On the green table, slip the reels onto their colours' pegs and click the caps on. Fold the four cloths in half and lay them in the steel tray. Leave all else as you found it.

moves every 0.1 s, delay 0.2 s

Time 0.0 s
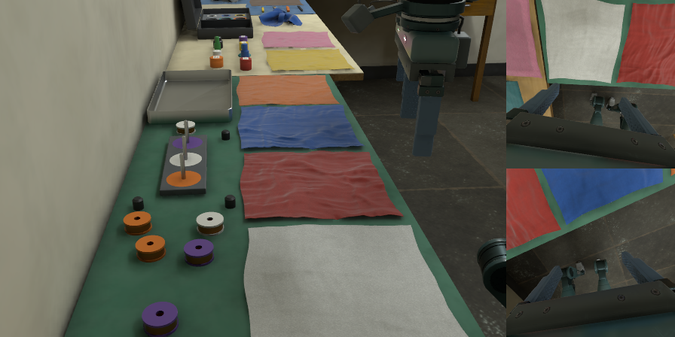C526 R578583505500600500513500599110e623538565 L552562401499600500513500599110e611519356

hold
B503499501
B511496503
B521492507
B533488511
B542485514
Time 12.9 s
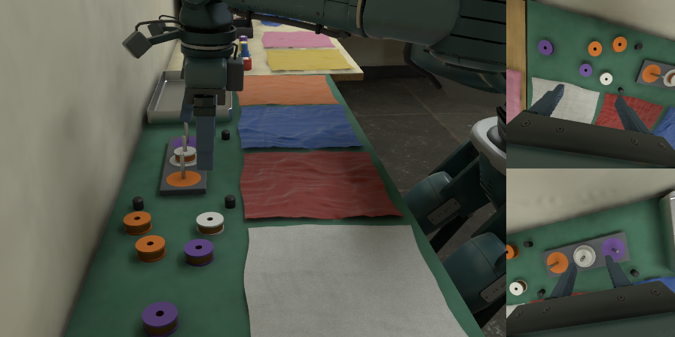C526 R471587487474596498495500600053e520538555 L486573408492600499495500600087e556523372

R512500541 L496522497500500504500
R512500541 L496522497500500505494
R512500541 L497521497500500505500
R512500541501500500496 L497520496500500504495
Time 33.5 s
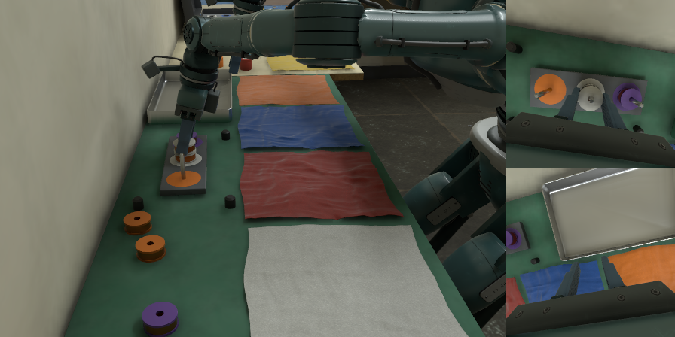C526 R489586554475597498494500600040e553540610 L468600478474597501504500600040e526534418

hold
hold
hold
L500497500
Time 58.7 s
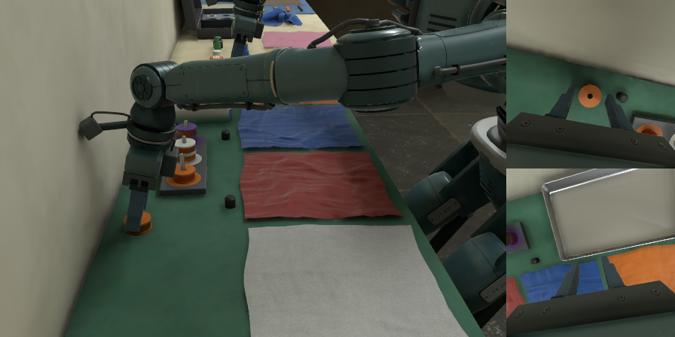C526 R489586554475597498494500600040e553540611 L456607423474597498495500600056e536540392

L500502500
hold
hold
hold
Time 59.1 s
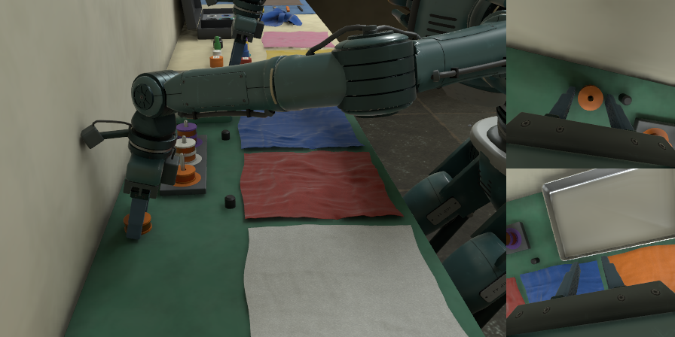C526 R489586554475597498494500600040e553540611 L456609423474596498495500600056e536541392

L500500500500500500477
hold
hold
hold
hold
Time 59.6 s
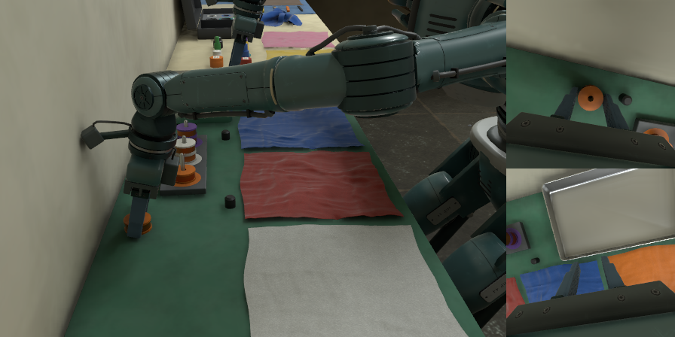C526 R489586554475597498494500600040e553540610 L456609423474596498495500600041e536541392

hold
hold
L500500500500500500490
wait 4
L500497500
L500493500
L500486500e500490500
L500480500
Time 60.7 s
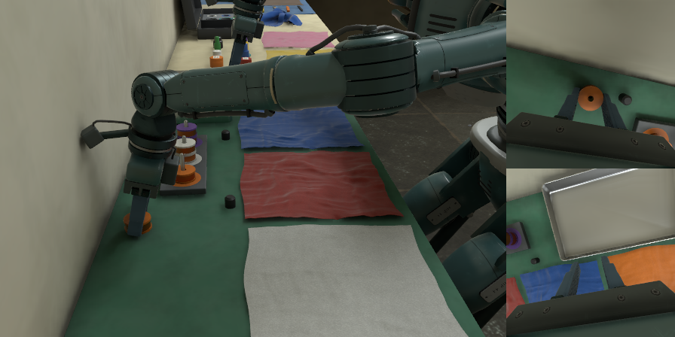C526 R489586554475597498494500600040e553540611 L456607423474597498495500600040e536540392

L500473500
L500468501
L502466505
L504468511
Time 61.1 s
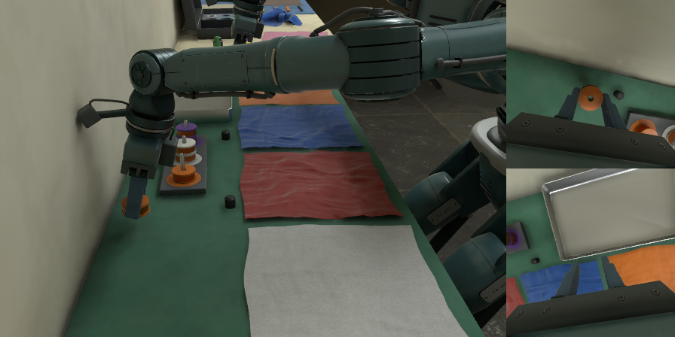C526 R489586554475597498494500600040e553540610 L456597423474596498495500600040e537534391

L508477521
L512487531
L516495538
L516498539
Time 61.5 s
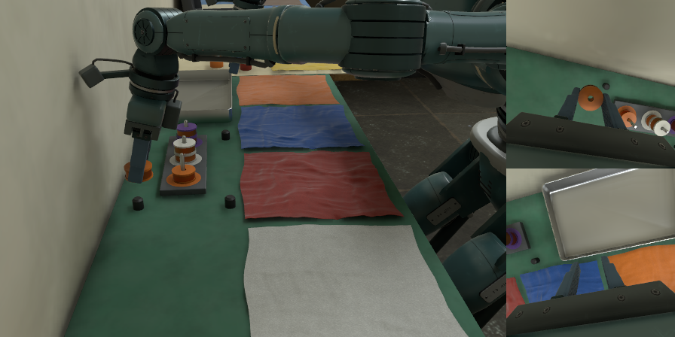C526 R489586554475597498494500600040e553540610 L460587434474596498495500600040e537529392

L516499538
L514500536
L513500532
L511500528
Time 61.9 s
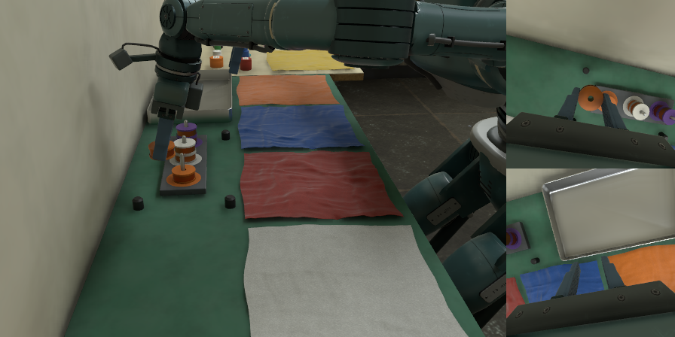C526 R489586554475597498494500600040e553540610 L466587447474596498495500600040e534528397

L509502522e495495512
L507505516
L504508509
L502510503
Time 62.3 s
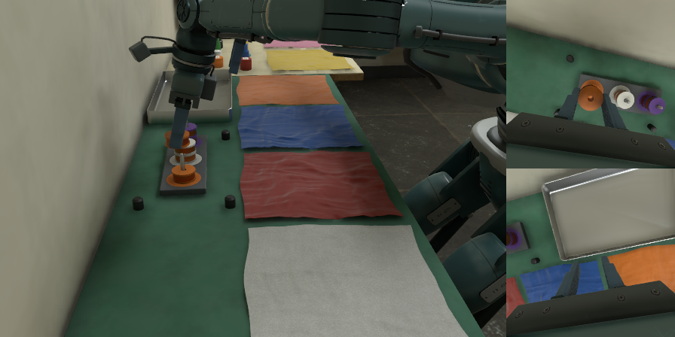C526 R489586554475597498494500600040e553540610 L469588457474597498495500600040e533526402

L500509500
L500506500
hold
hold
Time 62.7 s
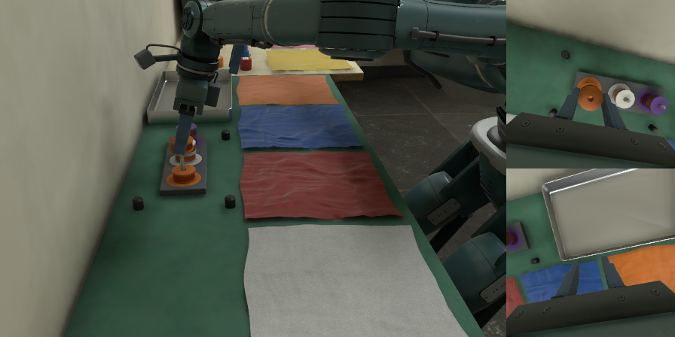C526 R489586554475597498494500600040e553540610 L470591458474597498495500600040e532528402

hold
L500501500
L500503500
L500506500
L499507501
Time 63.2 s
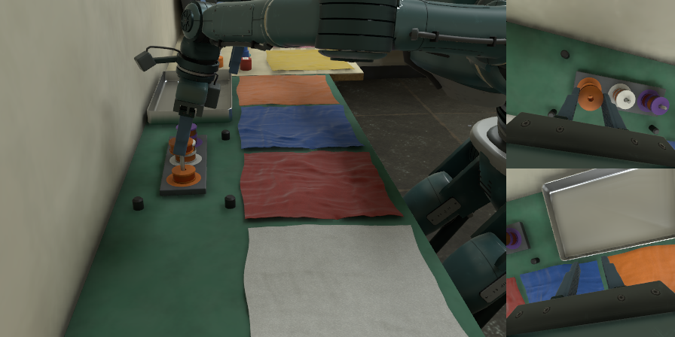C526 R489586554475597498494500600040e553540610 L470592458474597498495500600040e532528402

L499508501
L500509500
L501511500
L501512500
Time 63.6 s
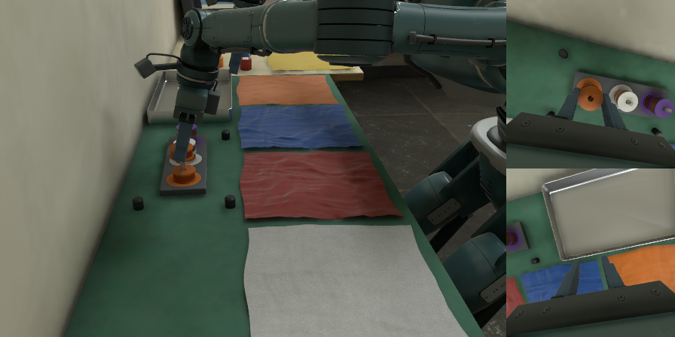C526 R489586554475597498494500600040e553540611 L470595458474597498495500600040e532530402

L500511500
L500509500
L500505500
L500502500
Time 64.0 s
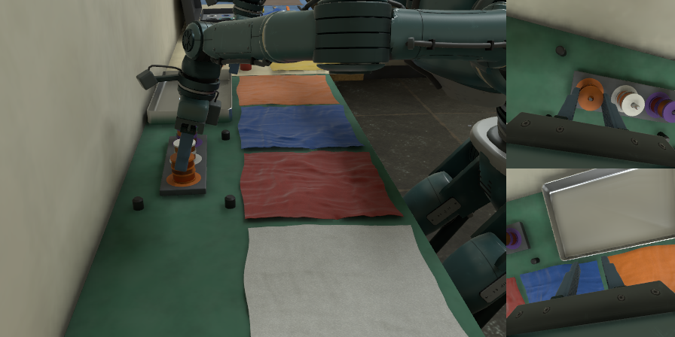C526 R489586554475597498494500600040e553540610 L470600458474597499495500600040e531532403

hold
hold
L500500500500500500516
hold
hold
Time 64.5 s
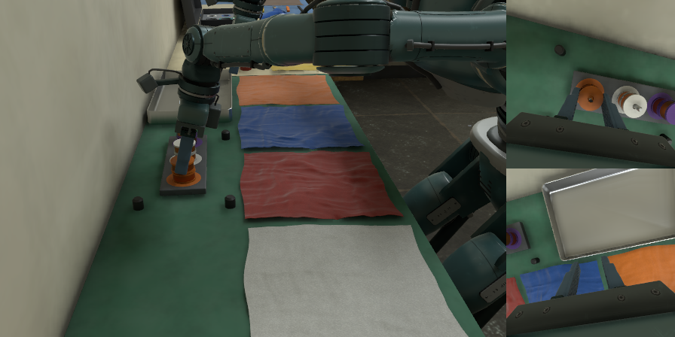C526 R489586554475597498494500600040e553540610 L470601458474597498495500600043e531533403

hold
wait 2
L500497500
L500493500
L500487500
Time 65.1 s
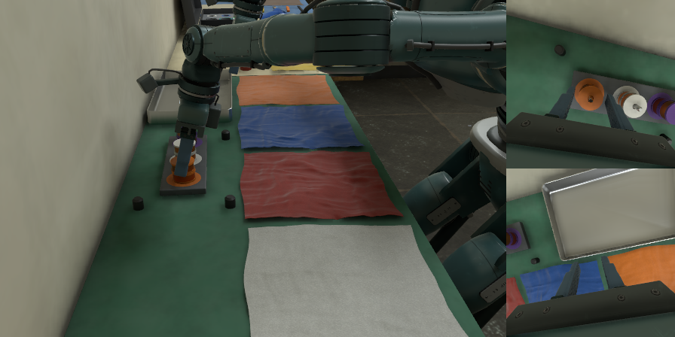C526 R489586554475597498494500600040e553540610 L470601458474597498495500600056e531532403

L500483499
L498478498
L496475496500500500493
L489479488
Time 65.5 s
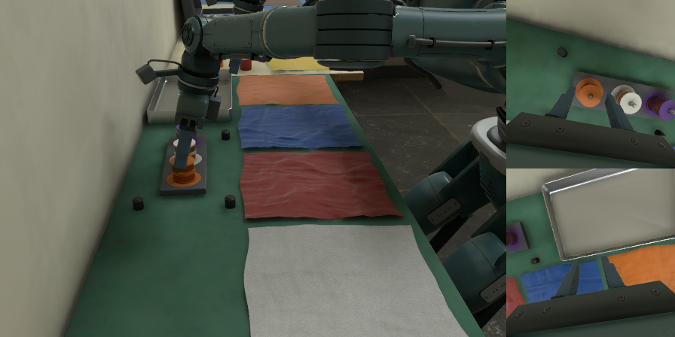C526 R489586554475597498494500600040e553540610 L469593458474597498495500600056e532529402

L482486479500500500489
R500500500 L475493471
L473499468500500500494
L474504470
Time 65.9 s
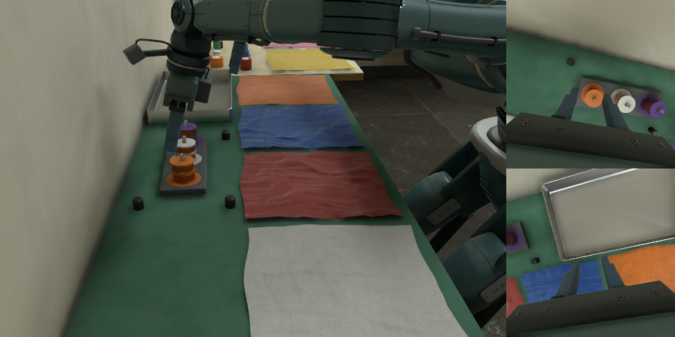C526 R489586554475597498494500600040e553540610 L464587452474596499495500600041e533528401

L478509475
L485518484
L493526491
L498529497
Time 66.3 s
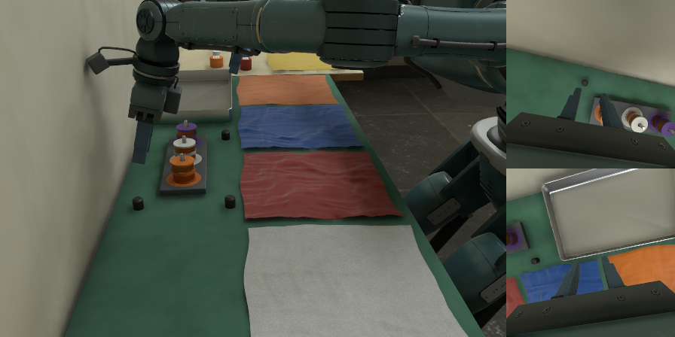C526 R489586554475597498494500600040e553540611 L454589440474597499495500600035e532532401

L499527499
L500524500
L500521500
L500517500
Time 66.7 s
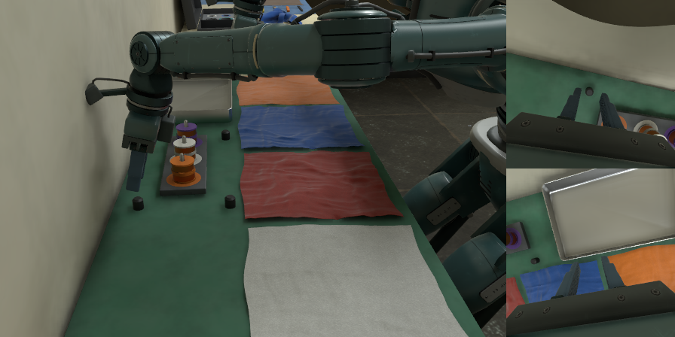C526 R489586554475597498494500600040e553540611 L453601439474597498495500600035e531537402

L500513501
L500508501
L500505500
hold
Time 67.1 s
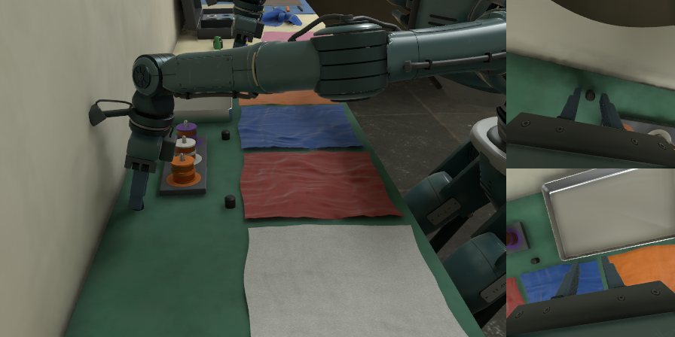C526 R489586554475597498494500600040e553540611 L453607439474596498495500600035e531540402

hold
hold
L501500500500500500465
hold
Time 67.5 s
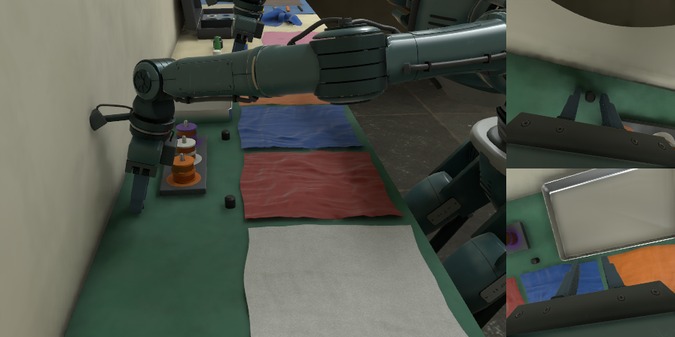C526 R489586554475597498494500600040e553540611 L453608439474596498495500600035e531541402

L500500500
hold
hold
hold
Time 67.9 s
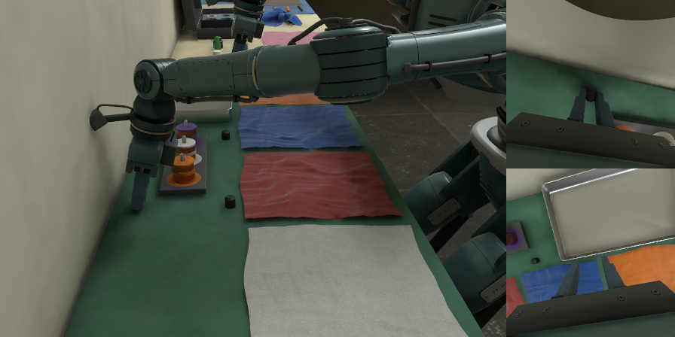C526 R489586554475597498494500600040e553540611 L453608439474596498495500600017e531541402

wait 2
L500497500
L500494500
L500487500
L500482500
L499474500
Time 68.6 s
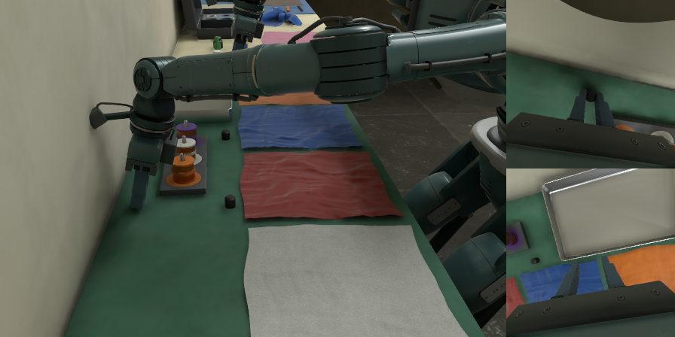C526 R489586554475597498494500600040e553540611 L453607439474596498495500600017e531539402

L500470500
L503466503
L507468507e502480499
L513476515
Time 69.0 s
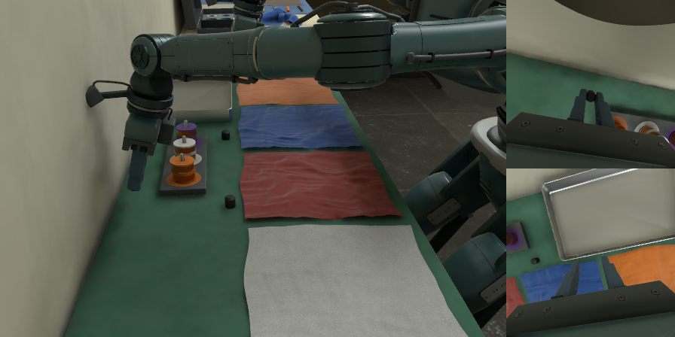C526 R489586554475597498494500600040e553540611 L453596439474596498495500600017e532534401

L518485521
L522494525
L523498526500500500500
L521500525
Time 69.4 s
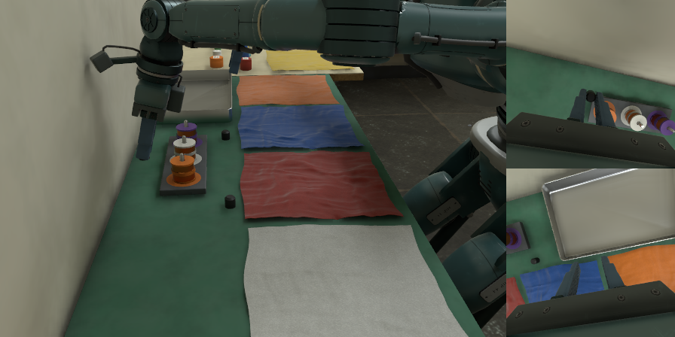C526 R489586554475597498494500600040e553540611 L459587446474596498495500600017e533528400

L519500522500500500500
L515502517
L511505512
L506508507500500500500
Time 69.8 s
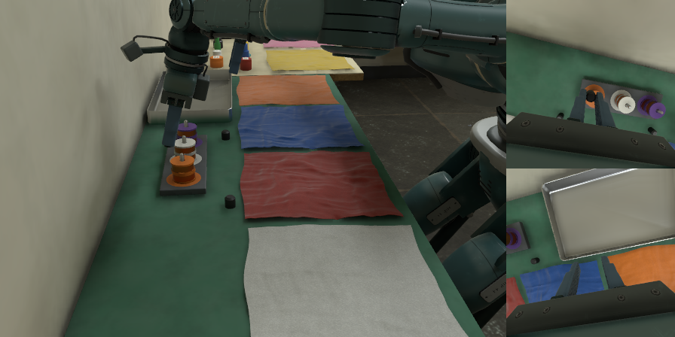C526 R489586554475597498494500600040e553540611 L468586456473596498495501600017e533526401

L503510503
L500509500
L500506500
L500503500
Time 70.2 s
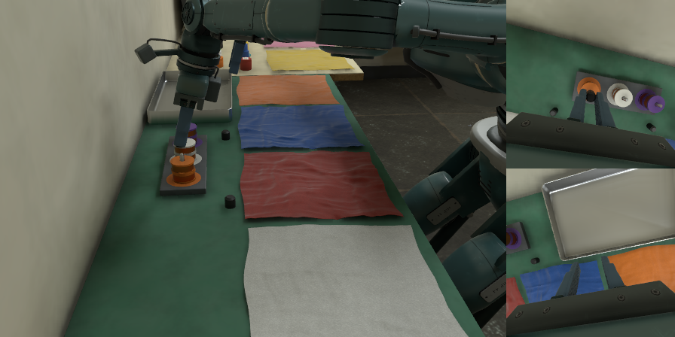C526 R489586554475597498494500600040e553540611 L470590458473596498495501600017e532528402

L500501500
hold
hold
L500501500
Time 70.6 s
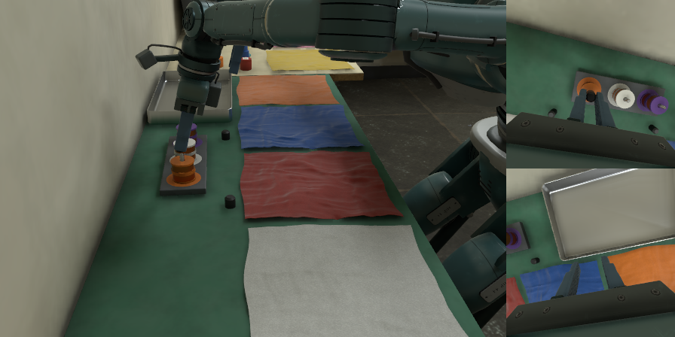C526 R489586554475597498494500600040e553540611 L470591458473596498495501600017e532528402

L500502499
L500504499
L500504500
L500504500
L500503500
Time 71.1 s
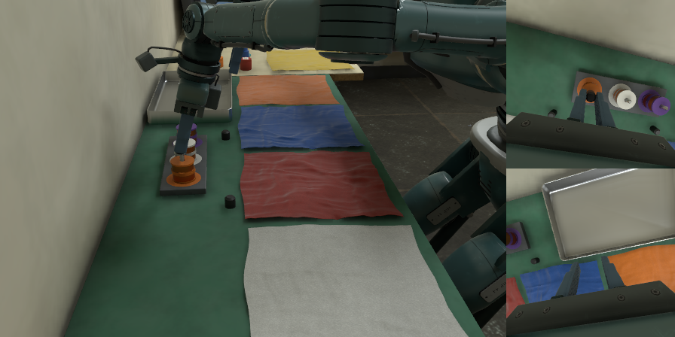C526 R489586554475597498494500600040e553540611 L470592458473596498495501600017e532529402

L500504500
L500504500
L500505500
L500504500
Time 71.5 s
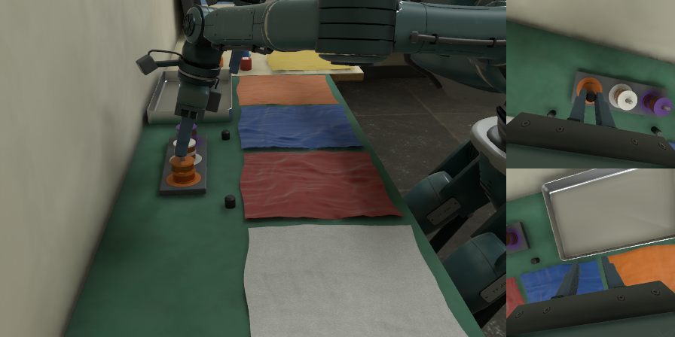C526 R489586554475597498494500600040e553540611 L470594458473596498495501600017e532529402

L500503500
L499503500
hold
hold
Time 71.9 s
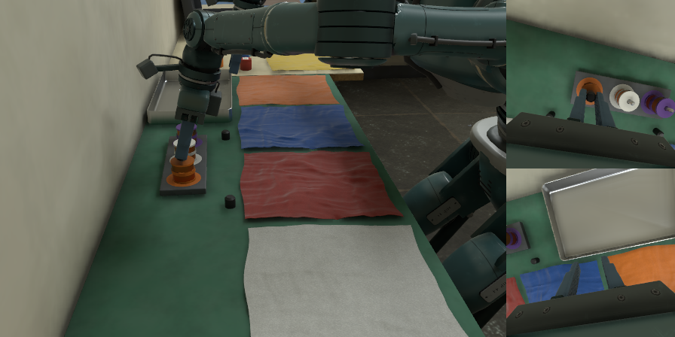C526 R490586554475597498494500600040e553540611 L470595458473596498495501600017e532530402

hold
L500504500
L499505500
L499506500
L499507499
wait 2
L499508500
L499509500499500500500
L499510500
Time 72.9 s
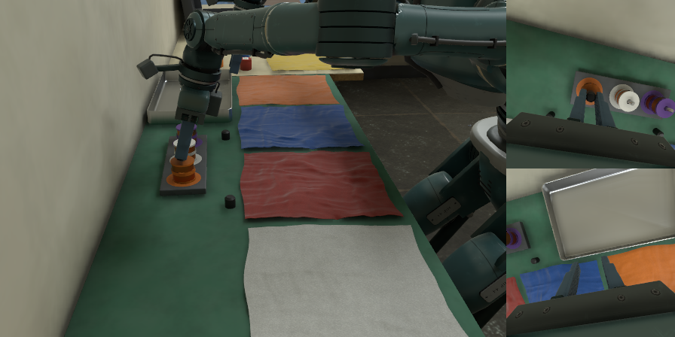C526 R490586554475597498494500600040e553540611 L470595458473596498495500600017e532530402

L499511499
hold
hold
L499509499
L499506499
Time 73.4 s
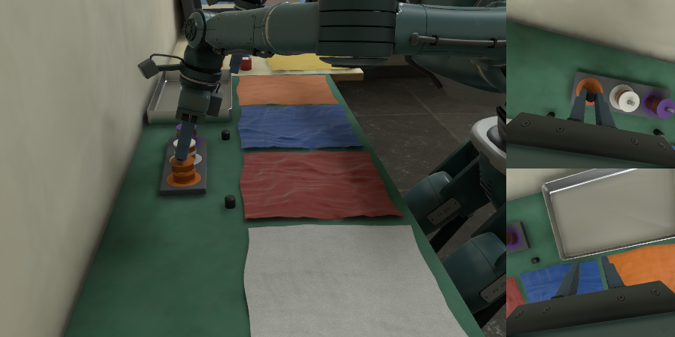C526 R490586554474597498494500600040e553540611 L470595458472596498495501600017e532530402

L499504500
L499502500
L499500500
L500499500
hold
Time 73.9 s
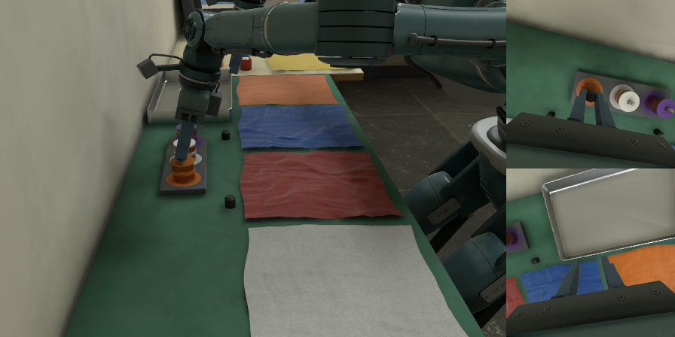C526 R489586554475597498494500600040e553540611 L470595458473596497495501600017e532530402

hold
L500499500
hold
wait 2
L500499500
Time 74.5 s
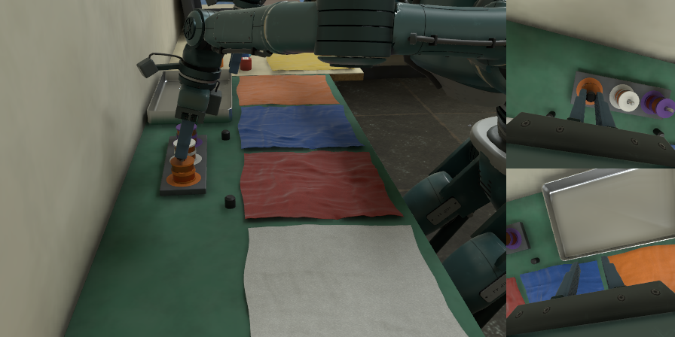C526 R489586554475597498494500600040e553540611 L470594458473596497495501600017e532530402

L500497500
L500496500
L500496500
L500496500500500501500
L499497500500500502500
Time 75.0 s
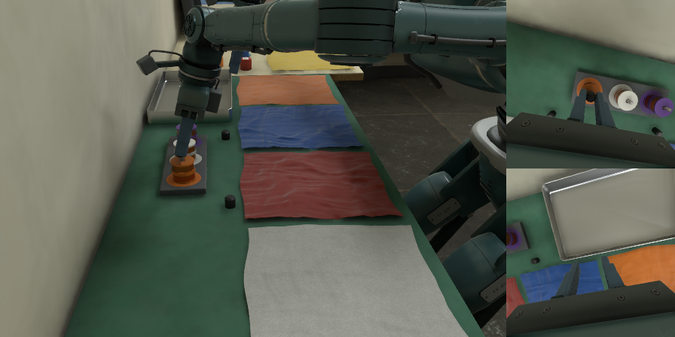C526 R489586554475597498494500600040e553540611 L470593458473596497495501600017e532529402

L499498500500500502500
hold
hold
hold
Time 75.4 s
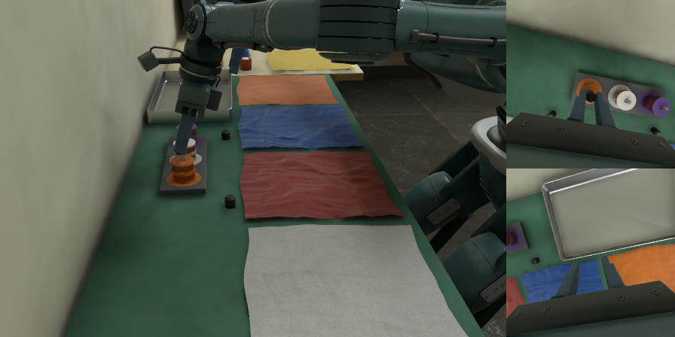C526 R489586554475597498494500600040e553540611 L470592458471596497495501600017e532529401

L500502499
L500504499
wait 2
L501503500
L501504500
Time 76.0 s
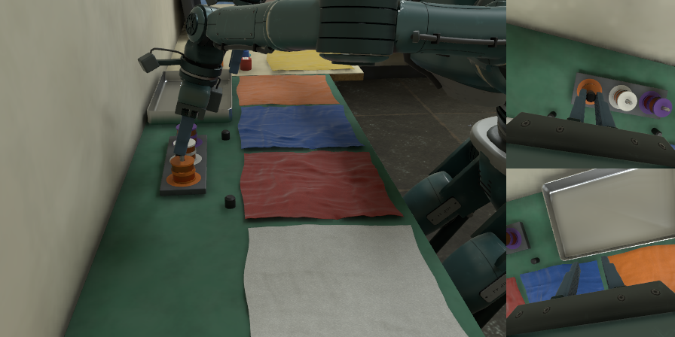C526 R489586554475597498494500600040e553540611 L470593458470595497495501600017e532529401

hold
L500503500
hold
hold
L499501500
